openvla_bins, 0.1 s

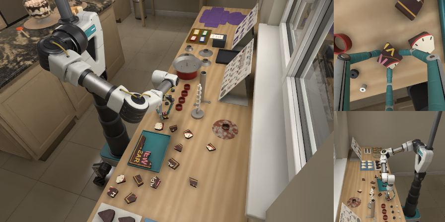R -24 23 1337, 5 69 72, -93 30 -22, 51, tips 0 -30 200, 28 17 200, -28 17 200. Base. Camera 1002, -5 -69 -72

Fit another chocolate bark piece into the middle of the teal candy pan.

125 131 120 129 139 140 50 128 129 128 127 128 128 129 128 128 128 128 128
